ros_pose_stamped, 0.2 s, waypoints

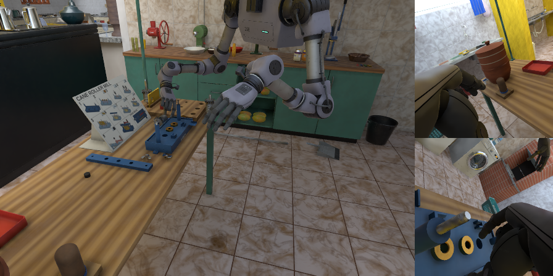R 410 -272 111, 34 16 -93, -3 99 16, 35, tips 15 12 124, 24 81 126, 5 43 74, -11 40 66, -27 38 59. L 458 326 324, 39 -15 -91, -86 -41 -30, 96, tips 15 12 123, 26 -105 124, 5 -106 125, -16 -106 122, -40 -102 103. Base. Camera 821 917 645, -42 -77 -48, -88 48 1
right_pose: {position: {x: 0.4096, y: -0.2717, z: 0.1113}, orientation: {x: -0.002, y: 0.981, z: 0.082, w: 0.174}}
right_gripper: {position: 0.0354}
right_thumb: {thumb_x: 0.0148, thumb_y: 0.0118, thumb_z: 0.1243}
right_index: {index_x: 0.0236, index_y: 0.0810, index_z: 0.1258}
right_middle: {middle_x: 0.0050, middle_y: 0.0434, middle_z: 0.0739}
right_ring: {ring_x: -0.0113, ring_y: 0.0400, ring_z: 0.0659}
right_little: {little_x: -0.0271, little_y: 0.0376, little_z: 0.0591}
left_pose: {position: {x: 0.4575, y: 0.3264, z: 0.3237}, orientation: {x: -0.813, y: 0.542, z: -0.208, w: 0.048}}
left_gripper: {position: 0.0960}
left_thumb: {thumb_x: 0.0150, thumb_y: 0.0120, thumb_z: 0.1231}
left_index: {index_x: 0.0259, index_y: -0.1055, index_z: 0.1244}
left_middle: {middle_x: 0.0050, middle_y: -0.1062, middle_z: 0.1253}
left_ring: {ring_x: -0.0161, ring_y: -0.1063, ring_z: 0.1217}
left_little: {little_x: -0.0397, little_y: -0.1020, little_z: 0.1032}
base: {forward: 0.0000, left: 0.0000, turn_left: 0.000}

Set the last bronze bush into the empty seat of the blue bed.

right_pose: {position: {x: 0.4068, y: -0.2858, z: 0.1187}, orientation: {x: 0.079, y: 0.981, z: 0.070, w: 0.163}}
right_gripper: {position: 0.0358}
right_thumb: {thumb_x: 0.0154, thumb_y: 0.0112, thumb_z: 0.1243}
right_index: {index_x: 0.0233, index_y: 0.0807, index_z: 0.1258}
right_middle: {middle_x: 0.0050, middle_y: 0.0434, middle_z: 0.0740}
right_ring: {ring_x: -0.0114, ring_y: 0.0404, ring_z: 0.0661}
right_little: {little_x: -0.0273, little_y: 0.0378, little_z: 0.0593}
left_pose: {position: {x: 0.4578, y: 0.3263, z: 0.3238}, orientation: {x: -0.813, y: 0.542, z: -0.208, w: 0.048}}
base: {forward: 0.0001, left: -0.0002, turn_left: 0.000}
